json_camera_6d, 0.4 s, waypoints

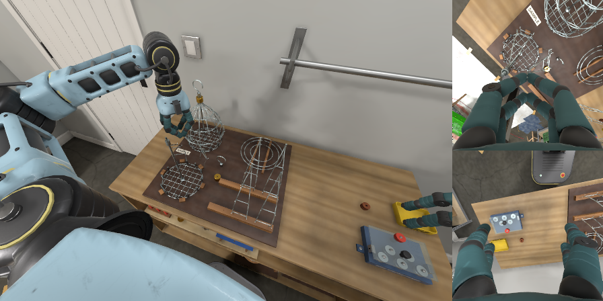R 404 144 289, 0 64 77, -87 -38 32, 112, tips 19 -66 131, 19 66 131, -19 66 131, -19 -66 131. L -146 -64 523, -3 66 75, 87 -36 35, 0, tips 19 6 131, 19 -7 131, -19 -6 130, -19 5 130. Base. Head 30 50. Camera 663, 0 -64 -77
{"right": {"position": [0.404, 0.144, 0.289], "rotation": [-0.499, 0.664, -0.557, -0.866, -0.383, 0.320], "gripper": 0.112, "thumb": [0.019, -0.066, 0.131], "index": [0.019, 0.066, 0.131], "middle": [-0.019, 0.066, 0.131], "ring": [-0.019, -0.066, 0.131]}, "left": {"position": [-0.146, -0.064, 0.523], "rotation": [-0.500, -0.661, 0.560, 0.866, -0.359, 0.348], "gripper": 0.000, "thumb": [0.019, 0.006, 0.131], "index": [0.019, -0.007, 0.131], "middle": [-0.019, -0.006, 0.130], "ring": [-0.019, 0.005, 0.130]}, "base": [0.000, 0.000, 0.000], "head": [0.523, 0.873]}

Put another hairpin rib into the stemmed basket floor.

{"right": {"position": [0.405, 0.144, 0.289], "rotation": [-0.499, 0.665, -0.556, -0.866, -0.383, 0.320], "gripper": 0.112, "thumb": [0.019, -0.066, 0.131], "index": [0.019, 0.066, 0.131], "middle": [-0.019, 0.066, 0.131], "ring": [-0.019, -0.066, 0.131]}, "left": {"position": [-0.158, -0.059, 0.523], "rotation": [-0.634, -0.591, 0.499, 0.773, -0.459, 0.439], "gripper": 0.001, "thumb": [0.019, -0.007, 0.124], "index": [0.019, 0.011, 0.121], "middle": [-0.019, 0.011, 0.121], "ring": [-0.019, -0.011, 0.121]}, "base": [0.000, 0.000, 0.000], "head": [0.518, 0.873]}
